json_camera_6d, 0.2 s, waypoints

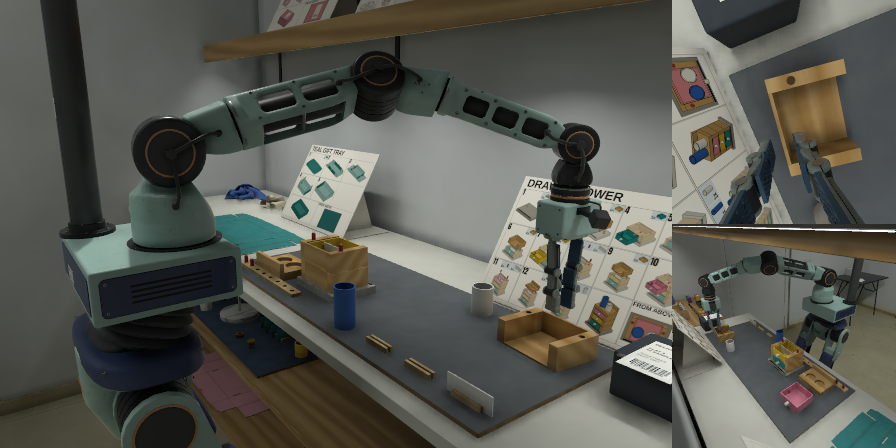R 409 135 975, 2 97 24, -89 12 -44, 26. Base. Camera 466, -1 -97 -24
{"arm": {"position": [0.409, 0.135, 0.975], "rotation": [0.460, 0.205, -0.864, -0.888, 0.124, -0.444], "gripper": 0.026}, "base": [0.000, 0.000, 0.000]}

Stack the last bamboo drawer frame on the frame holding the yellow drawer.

{"arm": {"position": [0.411, 0.154, 0.981], "rotation": [0.452, 0.200, -0.869, -0.892, 0.117, -0.437], "gripper": 0.026}, "base": [0.000, 0.000, 0.000]}
